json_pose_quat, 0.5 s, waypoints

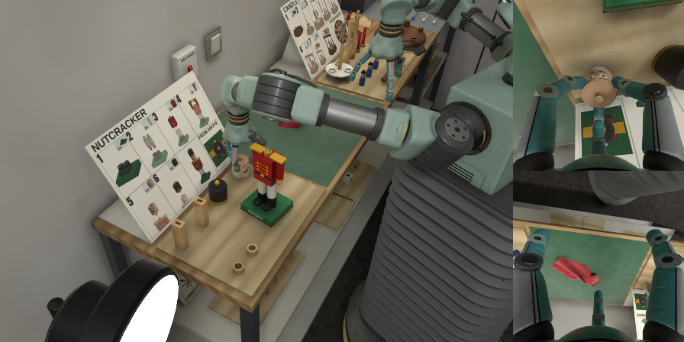R 383 9 242, 0 0 -100, 0 100 0, 142, tips 0 -82 147, 71 41 147, -71 41 147. L 525 415 55, 0 0 -100, -62 79 0, 44, tips 0 31 146, 25 -15 147, -26 -14 146. Base. Camera -334 996 931, 60 -45 -66, -60 -80 -1
{"right": {"position": [0.383, 0.009, 0.242], "rotation": [0.002, -0.001, -1.000, 0.000], "gripper": 0.142, "thumb": [0.000, -0.082, 0.147], "index": [0.071, 0.041, 0.147], "middle": [-0.071, 0.041, 0.147]}, "left": {"position": [0.525, 0.415, 0.055], "rotation": [0.001, -0.325, 0.946, -0.001], "gripper": 0.044, "thumb": [0.000, 0.031, 0.146], "index": [0.025, -0.015, 0.147], "middle": [-0.026, -0.014, 0.146]}, "base": [0.000, 0.000, 0.000]}

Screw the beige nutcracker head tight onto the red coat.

{"right": {"rotation": [0.001, -0.001, -1.000, 0.000]}, "left": {"position": [0.525, 0.415, 0.135], "rotation": [0.000, -0.192, 0.981, -0.002], "gripper": 0.029, "thumb": [0.000, 0.016, 0.140], "index": [0.004, -0.002, 0.136], "middle": [-0.006, -0.004, 0.137]}}
